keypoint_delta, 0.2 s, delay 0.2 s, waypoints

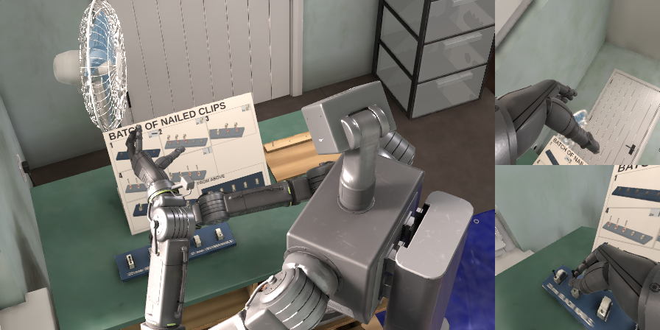R -309 1463 1136, -55 70 -46, -64 0 77, 0, tips 13 34 104, 14 47 105, 5 37 61, -8 34 54, -17 33 49. L -230 1024 1063, 25 5 97, 89 38 -25, 81, tips 13 10 103, 18 -89 104, 3 -89 105, -11 -90 102, -24 -88 86. Base. Camera 1550, -3 72 69, 100 4 0

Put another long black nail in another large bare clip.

R494516496501500500501500500t500501500i500499500m500500501r500500500l500500500 L500500500501500501501500501 B500500500
